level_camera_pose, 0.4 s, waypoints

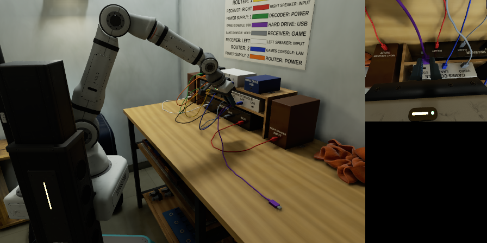R 205 324 1059, 50 82 29, -51 0 86, 15. Base. Camera 491, -1 36 93, 100 3 0
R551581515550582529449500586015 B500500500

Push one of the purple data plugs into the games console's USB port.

R565587521552582525456500590000
